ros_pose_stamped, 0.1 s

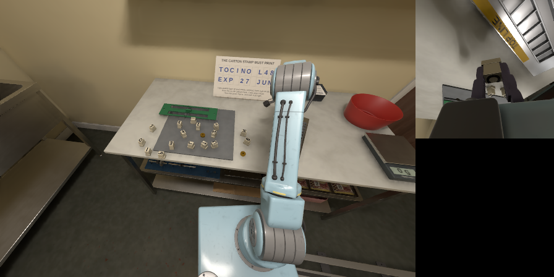R 623 -221 900, 0 1 -100, -92 -40 -1, 25. Base. Camera 16 182 1450, 63 -2 -78, -4 -100 0
pose: {position: {x: 0.6235, y: -0.2210, z: 0.9001}, orientation: {x: -0.837, y: 0.547, z: 0.000, w: 0.003}}
gripper: {position: 0.0245}
base: {forward: 0.0000, left: 0.0000, turn_left: 0.000}

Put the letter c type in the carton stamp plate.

pose: {position: {x: 0.6223, y: -0.2756, z: 0.8993}, orientation: {x: -0.888, y: 0.460, z: -0.001, w: 0.001}}
gripper: {position: 0.0000}
base: {forward: -0.0001, left: -0.0001, turn_left: 0.000}
